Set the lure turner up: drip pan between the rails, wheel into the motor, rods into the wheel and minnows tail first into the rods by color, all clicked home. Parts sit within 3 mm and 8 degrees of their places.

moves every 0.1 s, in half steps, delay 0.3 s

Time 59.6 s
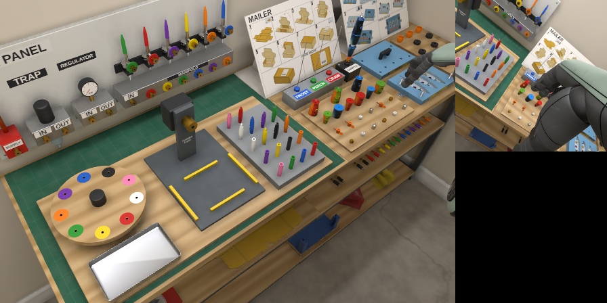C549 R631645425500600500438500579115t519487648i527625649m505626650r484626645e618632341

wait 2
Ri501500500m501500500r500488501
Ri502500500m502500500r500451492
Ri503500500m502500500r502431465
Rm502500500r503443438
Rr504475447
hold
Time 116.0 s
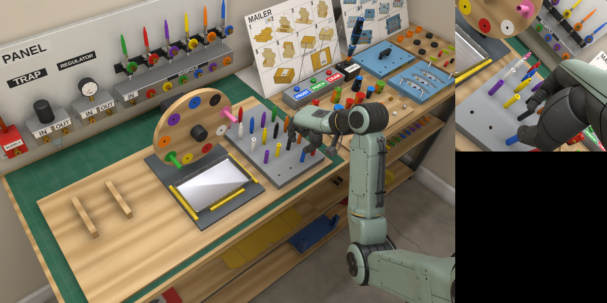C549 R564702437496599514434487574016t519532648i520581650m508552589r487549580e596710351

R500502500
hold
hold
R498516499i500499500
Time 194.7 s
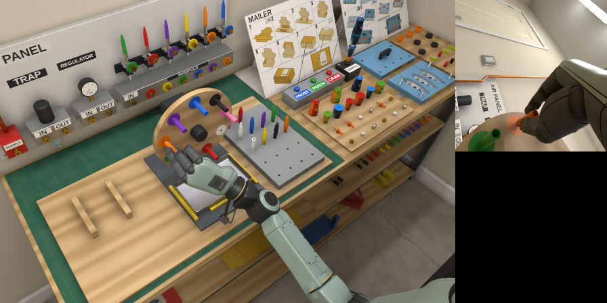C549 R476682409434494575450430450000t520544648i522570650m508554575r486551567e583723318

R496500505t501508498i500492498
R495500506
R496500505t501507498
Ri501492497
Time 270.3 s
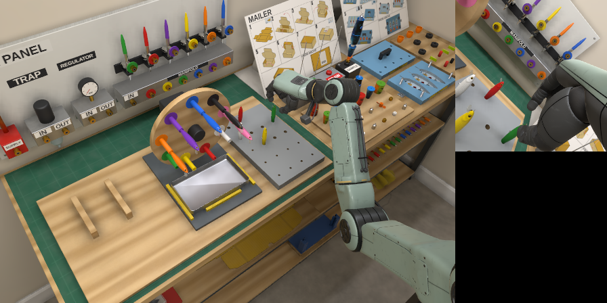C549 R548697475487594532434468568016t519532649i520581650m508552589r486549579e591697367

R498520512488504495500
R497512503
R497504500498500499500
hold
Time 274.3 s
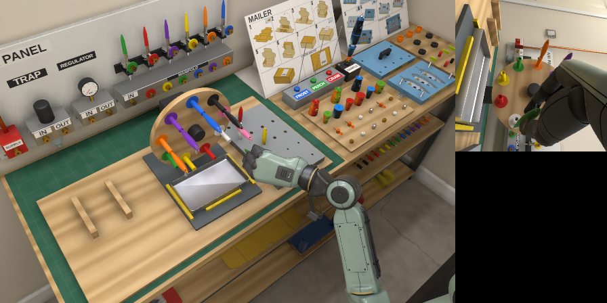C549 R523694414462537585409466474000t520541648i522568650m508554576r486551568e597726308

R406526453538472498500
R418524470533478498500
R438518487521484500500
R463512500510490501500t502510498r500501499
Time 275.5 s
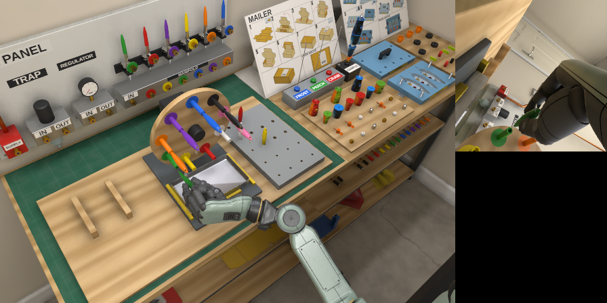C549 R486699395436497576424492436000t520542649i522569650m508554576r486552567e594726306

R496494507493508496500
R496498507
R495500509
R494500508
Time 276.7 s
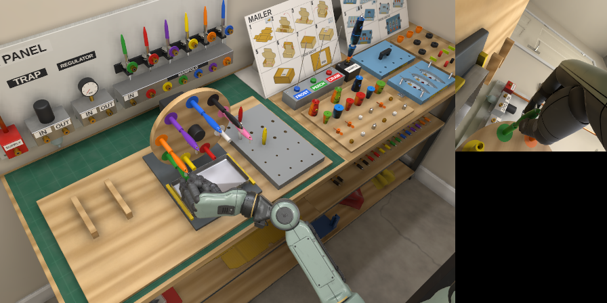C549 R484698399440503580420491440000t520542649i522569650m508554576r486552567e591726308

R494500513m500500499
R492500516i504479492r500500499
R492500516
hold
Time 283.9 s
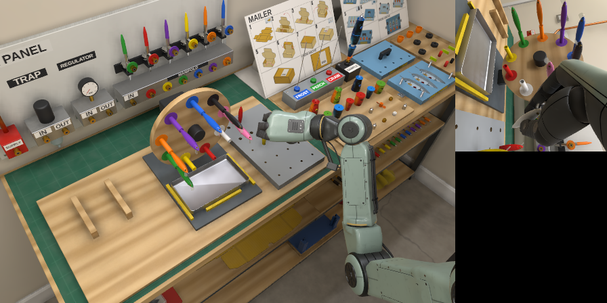C549 R536693437465564568407471479001t518541648i522569650m508554576r486551567e594714345

R479520456549478510500
R471522460548480511500t504509497
R466524466545482512500
R463522479539484509500
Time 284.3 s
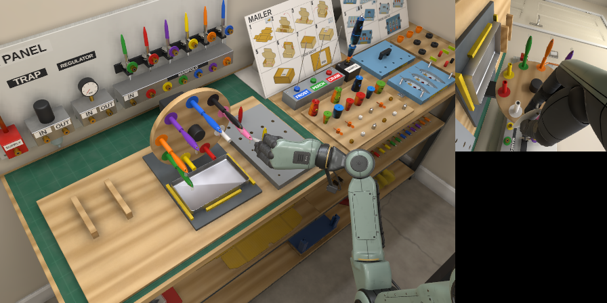C549 R533694426448530580415477453001t518541648i522569650m508554576r486552567e598722326

R464518491532486506500
R472512500519492503500
R483506504507496501500
R492502504
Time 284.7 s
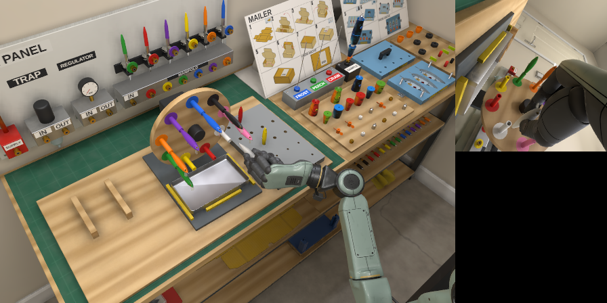C549 R525698420436500577423488437001t520541648i522569650m508554576r486552567e598725316

hold
hold
R499496504
R496494507498498499500
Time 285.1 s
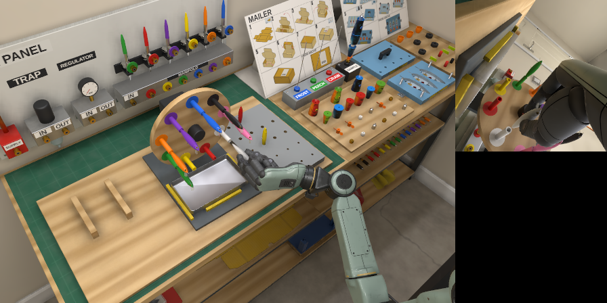C549 R522699421434495575425492434001t520541648i522569650m508554576r486552567e597725317

R495498509
R495500509
R494500508
R494500508
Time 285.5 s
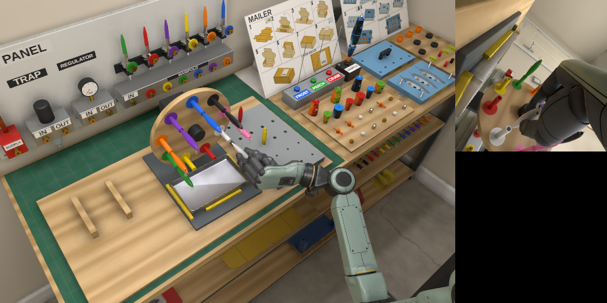C549 R521698422434496575426492434001t520541648i522569650m508554576r486552567e597724319

hold
hold
R500498500
hold
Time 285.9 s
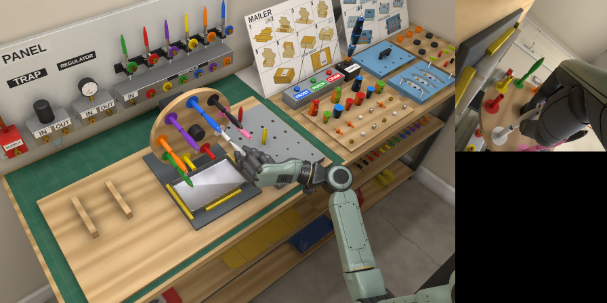C549 R520698423434496575426491433001t520541648i522569650m508554576r486552567e596724321

hold
hold
R500500503t504515496i502487495r500499501
R499500504t504521493i503481492
R498500506
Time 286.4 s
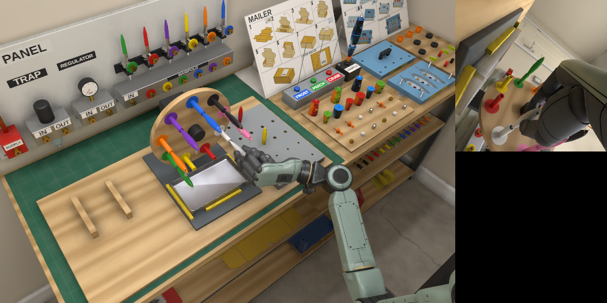C549 R520698424434496575426491434001t520541648i522569650m508554576r486552567e596724321

R495500509
R493500512t505521493r500501500
R490500515
hold
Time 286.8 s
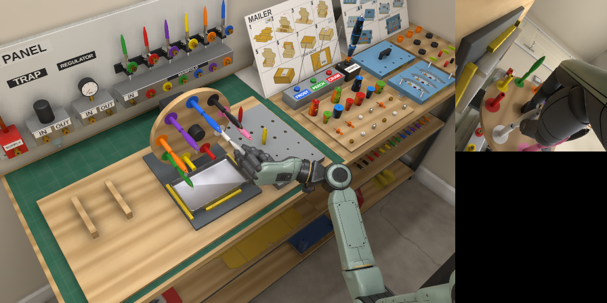C549 R519698425434496575426491433000t519542648i522568649m508554576r486551568e596723322

Rt503520493i504480492
R495502509
R499500502
R500500497
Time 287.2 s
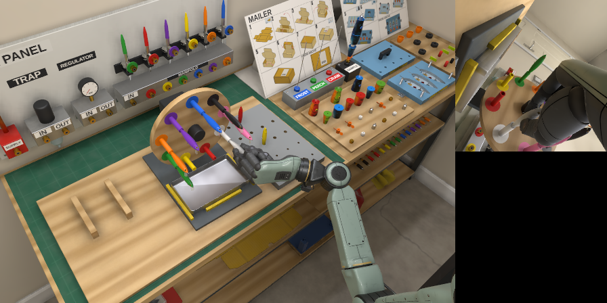C549 R519698425433496574426491433000t519543648i522568649m508554576r486552568e596723323

R502500494
hold
R503500497
R501500498
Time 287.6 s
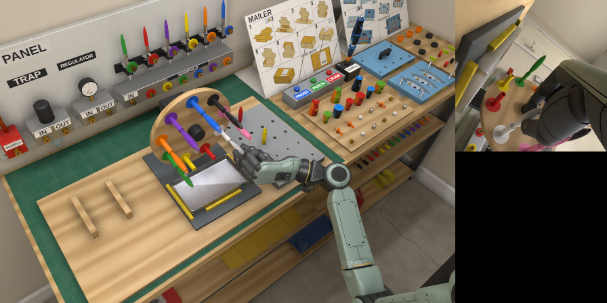C549 R519698425434496575426491434000t518543648i524568650m508554576r486552568e596723323

hold
hold
R497500503t506520493
R495500509
hold
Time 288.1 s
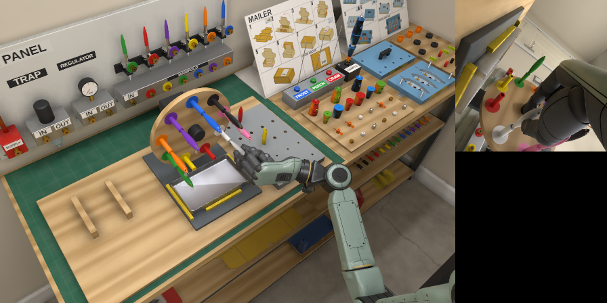C549 R519698424434496575426491434000t517543648i524568650m508554576r486552568e596723322

hold
Rt507520493
hold
R497498503
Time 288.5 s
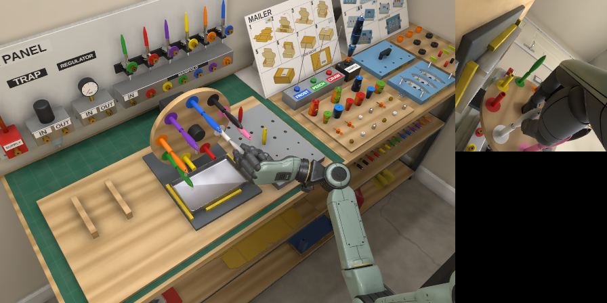C549 R519698425433496575426491433000t517543648i524568650m508554576r486552568e596723323

R495498506
R494500510
hold
Rt508519493
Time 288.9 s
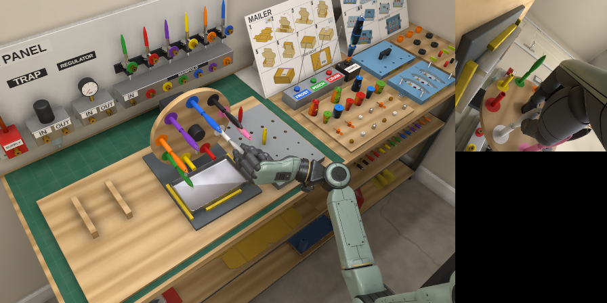C549 R519698425433496575426491433000t518543648i524568650m508554576r486552568e596723323

hold
hold
R503500500t508524491i502476490
R509500492t509526490i503474489
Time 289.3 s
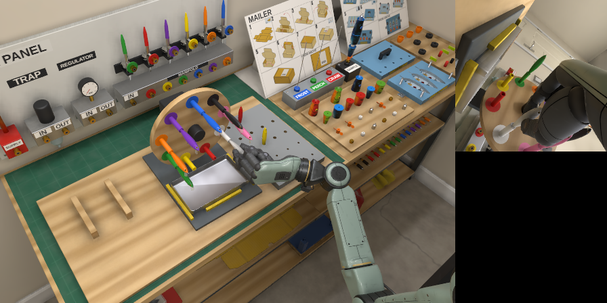C549 R519698425433496574426491433000t518543647i524568650m508554576r486552568e596723323

R508500494
R503500500i504475489
R490500518
R480500533
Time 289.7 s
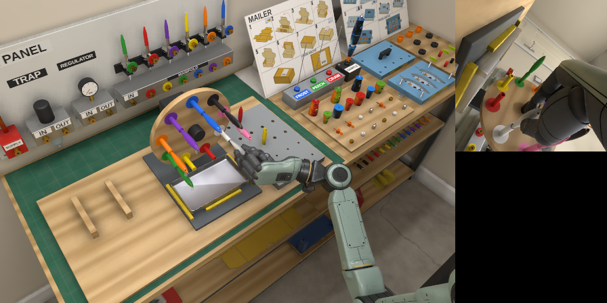C549 R520698424434496575426491434000t519543648i522568650m508554576r486552568e596723322

R489500519t502526490i505474488
R495500509
R495502506
R496500505
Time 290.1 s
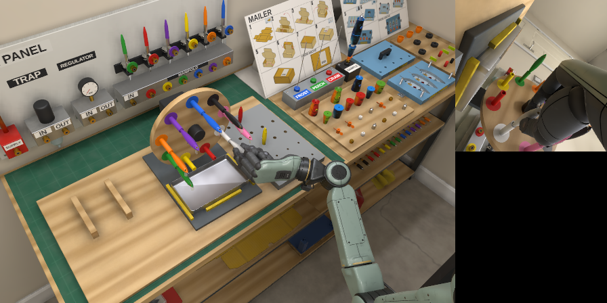C549 R519698426433496574426491433000t521543648i522568650m508554576r486552568e596723324

hold
R496500505
hold
hold
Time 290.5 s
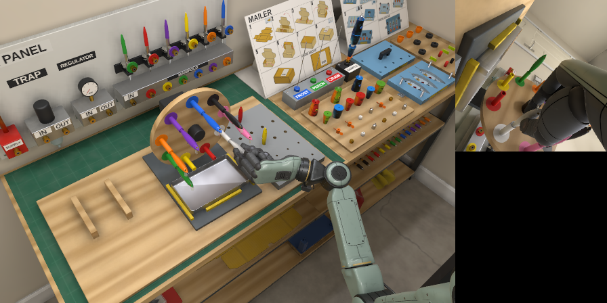C549 R519698426433496575426491433000t519543648i522568650m508554576r486552568e596723323

R498500499t504525490i505475489
R501500496t503522492i504478491
R501500496t503520493i504480492
Rt503519493i504481492
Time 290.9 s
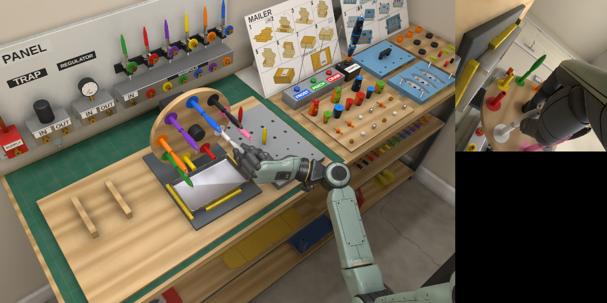C549 R519698425433496575426491433000t519543648i522568650m508554576r486552568e596723323

Rt503518494i503482493
Rt502517494
Rt501513496i501487495
R501498498t500505499i500495499
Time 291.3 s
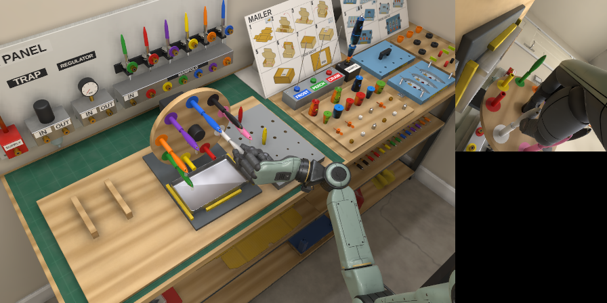C549 R519698425434496575426491434000t520543648i524568650m508554576r486552568e596723323

Rt501500500i501500500
R506496492t500499500i501500500
R516492484i500500499
R530484473494502498500t500499499i500500499
R543474471487504494500t500497500i500502500
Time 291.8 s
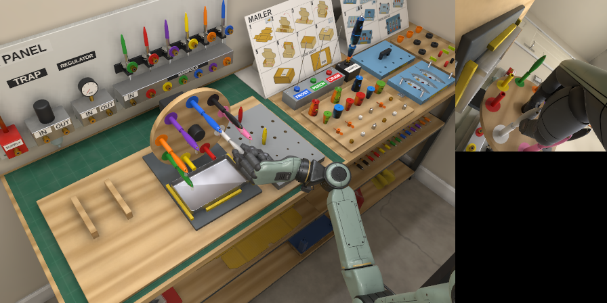C549 R519698425434496575426491434002t520541648i524570651m508554576r486552568e596723323

R549470489475508489500t500493500i499507500m500499504r500498503
R548470511463510485500t500492501i498510500m500500507r500499506
R538476539453512482500t499494501i497507500m500500507r500499506
R530486561447514479500m500500507r500499506
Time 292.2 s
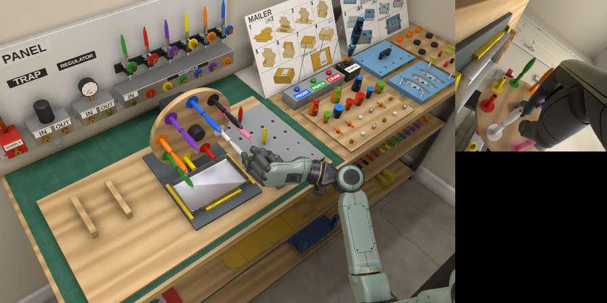C549 R526694420435504576424489436005t520539648i524572650m508554576r486552568e598724319

R524496575445516478500m500498505r500498505
R520506579444516477500m500499504r500498504
R512510576442516475500m500500503r500499503
R508510569442518475500
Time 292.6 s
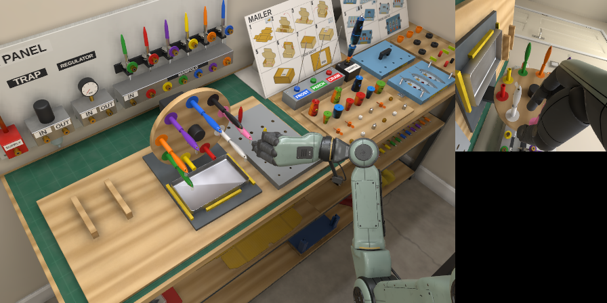C549 R535691430446540574416480449016t519532649i521581650m508553586r486550576e598720332

R504506561442518475500
R502506554441516477500
R501506543447516479500
R502508535454514480500
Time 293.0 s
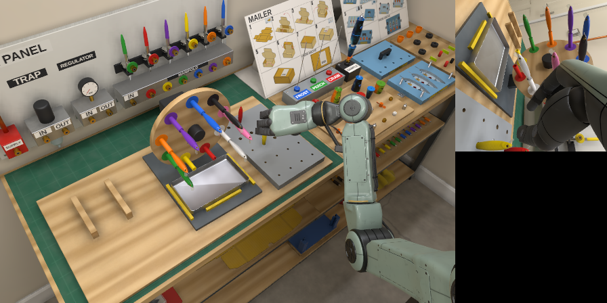C549 R538696445465577553407479470016t519531649i521581650m508552589r486548580e595707356

R500510531459512481500
R498518527462510484500
R499526523467510486500
R500524516481508492500
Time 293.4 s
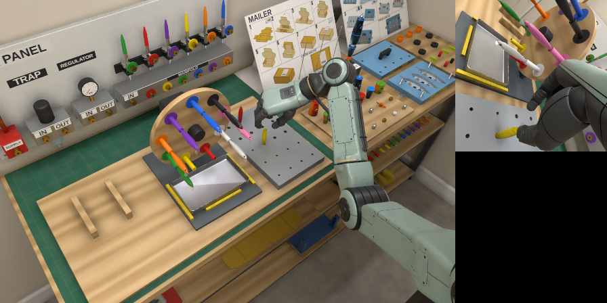C549 R539698453484596521402486488016t519531649i521581650m508552589r486548580e590689373

R501518506493504496500
hold
R500502500500500500500
hold
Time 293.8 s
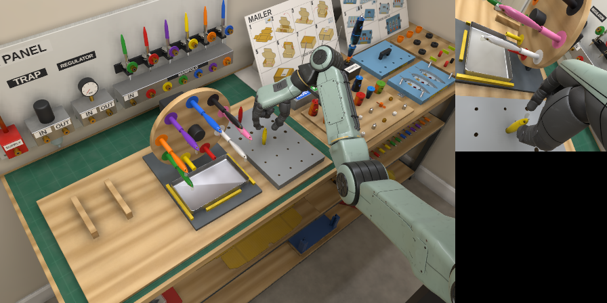C549 R539704457493600501400493496016t519531649i521581650m508552589r486548580e587676382

hold
R499520504t500503500i500498500
R499540507t500506500i500494500
R499544504t500506500
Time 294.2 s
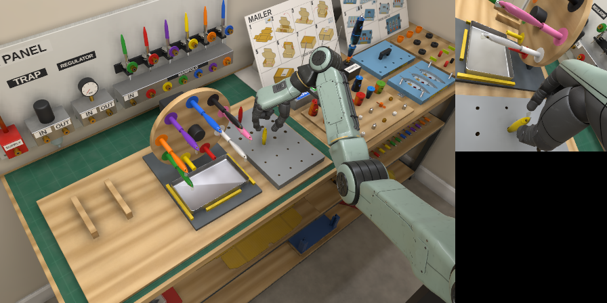C549 R540704457493600500400493496016t519531649i521581650m508552589r486548580e587676382

R502534501t500506500i500494500
R501518498t500505500i501494500
R501504498t500505500i501494500
Rt500505500i501494500
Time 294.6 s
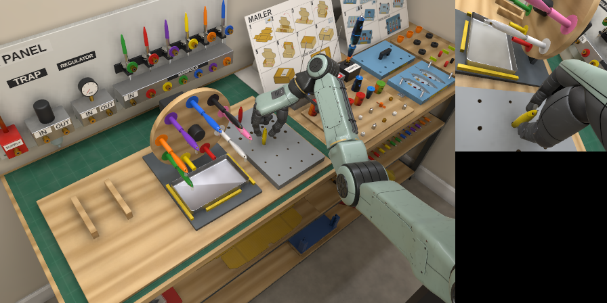C549 R539712458493600500400493496007t519537649i521575650m508552589r486548580e587677382

R500500500t500503499i500497499
Rt501507497i501493497m500500498r500500498
R500500500t501511496i501490496m500500496r500500496
R501492498
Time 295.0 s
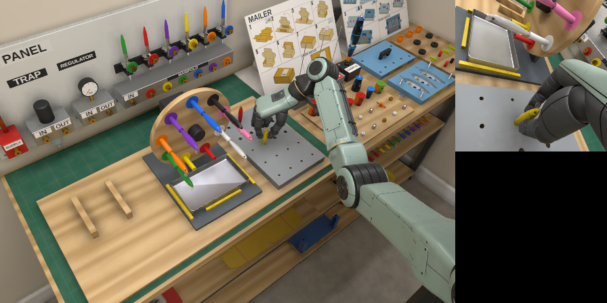C549 R540713458493600500400493496001t519541650i521571651m508552589r486548580e587678381

R501482496503498500500i502490497m500500496r500500496
R502468486512494502500t502510497m500500496r500500497
R502462473522490502500t502507498i501493498m500500496r500500497
R502466463529488503500t502506499i500494499m500500496r500501497
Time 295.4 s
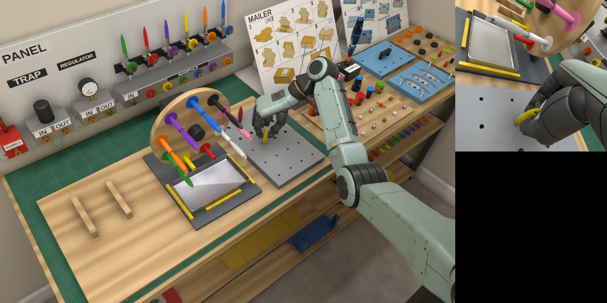C549 R540712457493600501400493496000t519542648i521570650m508553585r486548576e587678381

R503476459530486504500t502507498i500493498m500500496r500501497
R505482457532482506500t502508498i501492497m500500496r500501497
R504488451537480505500t502510497i501491497m500501497r500501497
R504492446542480506500t503511497i502491497m500501498r500501498
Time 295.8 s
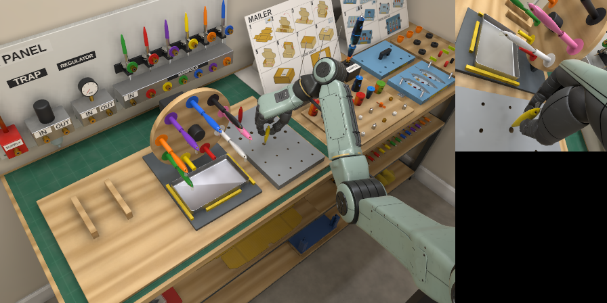C549 R540705452490598518401492487001t519541649i521570651m508553580r486549572e588686376

R500496440546478507500r500502498
R500498435549474507500
R492504428552474507500m500500499
R481510426553474508500
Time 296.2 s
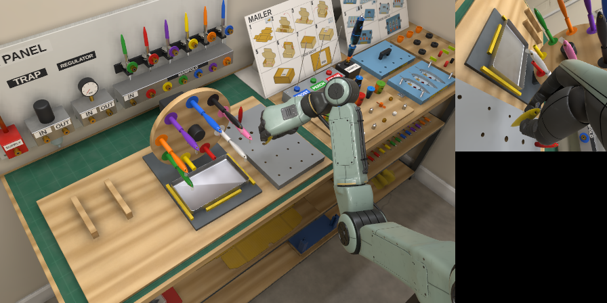C549 R541702442481588544405494471001t519542649i522570650m508554577r486550568e590700364

R462518421550474508500
R442524420549474507500
R423528420549476507500
R411530426550476508500
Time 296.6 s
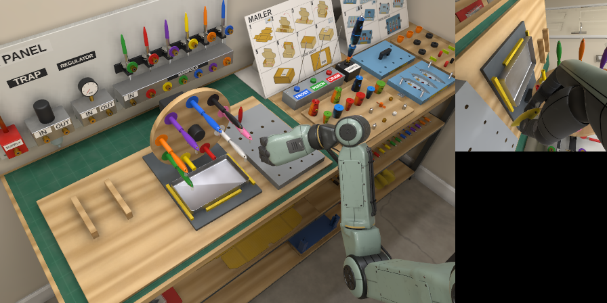C549 R537702427466563570412505452001t519542649i522570650m508554576r486552567e593715343

R406530435550474508500
R404526443550474508500
R412522458545478509500
R423518477536482507500
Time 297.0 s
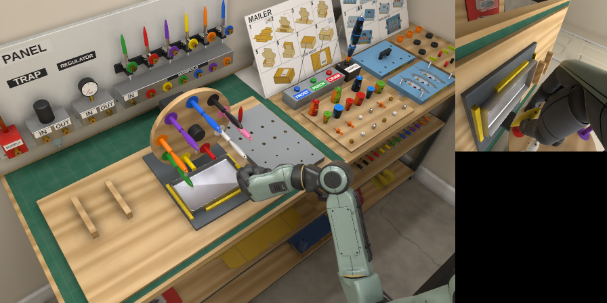C549 R519706411449531580421521442001t519542649i522570650m508554576r486552567e594724319

R443512494525486505500
R466506503513492503500
R485502506504496501500
Rt503507498i500494498
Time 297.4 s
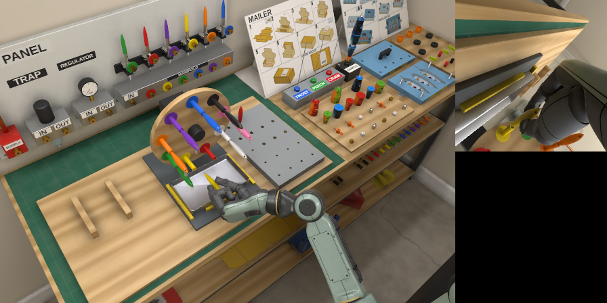C549 R500709403436504577429536440001t519542649i522570650m508554576r486552567e595726307

Rt503504499i500496499m500500502r500499501
Rm500499503r500499503
Rm500499504r500499503
R499498504t500505499
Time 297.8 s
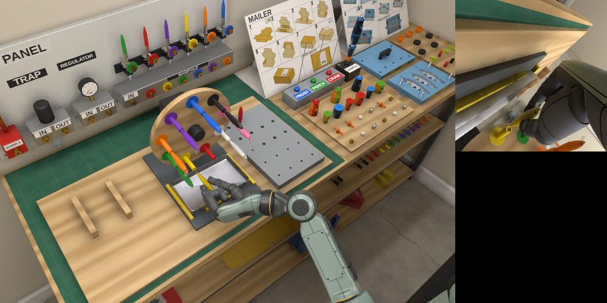C549 R497710403434500575430538439001t520542649i522570650m508554576r486552567e594726309

R498494509502500501500
R495494509
R494498510r500500501
R494500510i500494498
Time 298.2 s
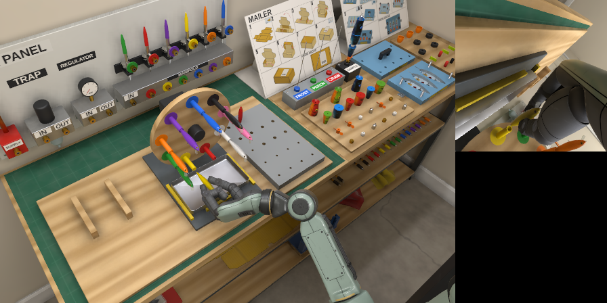C549 R497709404434500575430538439001t521541649i522571651m508553580r486551570e593726309

R495500509t501506498
R495498506i501494498r500500499
Rm500500499
hold
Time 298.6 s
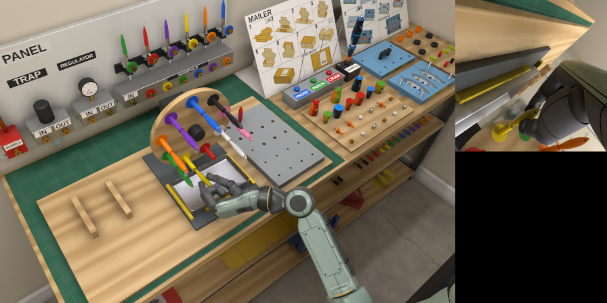C549 R495709406434499575430538439001t520541649i521570650m508553580r486551571e592726311

hold
R499500502t501507498i501493498
R497500503t501511497i501489497
R498500506t501513496i502488496m500501498r500501498
R495498509
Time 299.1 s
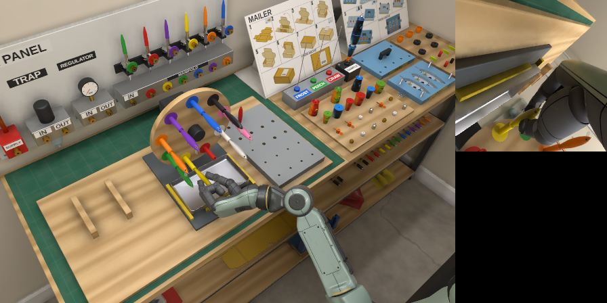C549 R495709407434499575430538439001t520541649i521570650m508553579r486550570e592725312

R491498514t502510497i502490497m500501498r500501498
R488498521t502512497i502488496
Rt502514496i502486495m500500499
Rt502515495i503483494
